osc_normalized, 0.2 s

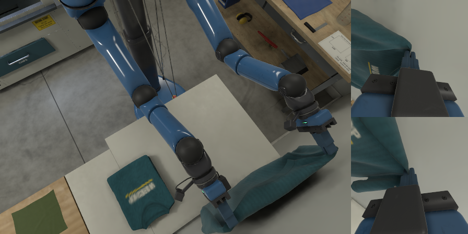R 918 -190 653, 97 -1 -25, 25 0 97, 3. L 922 183 654, 97 -1 -25, 25 0 97, 2. Base. Camera 742 -258 1243, -25 16 -95, 53 85 0

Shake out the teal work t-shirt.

[-0.099, 0.002, -0.140, -0.005, 0.067, 0.000, 1.00, -0.097, -0.001, -0.139, 0.010, 0.064, -0.001, 1.00, 0.000, 0.000, 0.000]
